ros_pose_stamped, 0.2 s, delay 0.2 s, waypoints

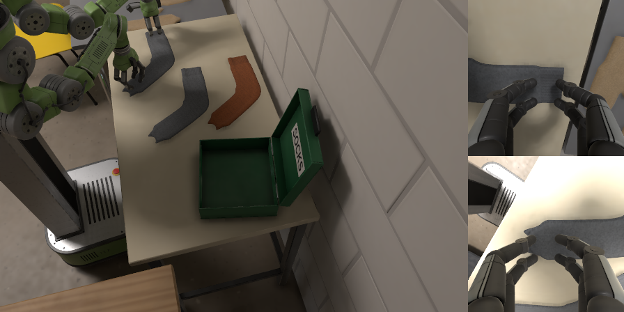R 353 105 38, 0 -1 -100, 84 55 0, 29, tips 18 -22 146, 18 22 147, -18 22 147, -18 -22 147. L 504 376 39, -1 0 -100, 2 100 0, 29, tips 18 22 147, 18 -22 147, -18 -22 147, -18 22 147. Base. Camera 361 -1048 1119, 18 53 -83, 94 -34 -1
right_pose: {position: {x: 0.3531, y: 0.1045, z: 0.0385}, orientation: {x: 0.476, y: 0.879, z: -0.002, w: 0.001}}
right_gripper: {position: 0.0286}
right_thumb: {thumb_x: 0.0184, thumb_y: -0.0225, thumb_z: 0.1464}
right_index: {index_x: 0.0184, index_y: 0.0222, index_z: 0.1468}
right_middle: {middle_x: -0.0184, middle_y: 0.0222, middle_z: 0.1468}
right_ring: {ring_x: -0.0184, ring_y: -0.0222, ring_z: 0.1468}
left_pose: {position: {x: 0.5041, y: 0.3756, z: 0.0390}, orientation: {x: -0.010, y: -1.000, z: 0.000, w: 0.003}}
left_gripper: {position: 0.0289}
left_thumb: {thumb_x: 0.0184, thumb_y: 0.0225, thumb_z: 0.1467}
left_index: {index_x: 0.0184, index_y: -0.0224, index_z: 0.1466}
left_middle: {middle_x: -0.0184, middle_y: -0.0224, middle_z: 0.1466}
left_ring: {ring_x: -0.0184, ring_y: 0.0224, ring_z: 0.1466}
base: {forward: 0.0000, left: 0.0000, turn_left: 0.000}

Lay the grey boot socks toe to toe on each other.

right_pose: {position: {x: 0.3528, y: 0.1045, z: 0.0322}, orientation: {x: 0.476, y: 0.879, z: -0.002, w: 0.001}}
right_index: {index_x: 0.0184, index_y: 0.0225, index_z: 0.1469}
right_middle: {middle_x: -0.0184, middle_y: 0.0225, middle_z: 0.1469}
right_ring: {ring_x: -0.0184, ring_y: -0.0225, ring_z: 0.1469}
left_pose: {position: {x: 0.5035, y: 0.3755, z: 0.0326}, orientation: {x: -0.009, y: -1.000, z: 0.000, w: 0.001}}
left_gripper: {position: 0.0291}
left_thumb: {thumb_x: 0.0184, thumb_y: 0.0224, thumb_z: 0.1467}
left_index: {index_x: 0.0184, index_y: -0.0228, index_z: 0.1469}
left_middle: {middle_x: -0.0184, middle_y: -0.0228, middle_z: 0.1469}
left_ring: {ring_x: -0.0184, ring_y: 0.0227, ring_z: 0.1469}
base: {forward: 0.0001, left: 0.0001, turn_left: 0.000}
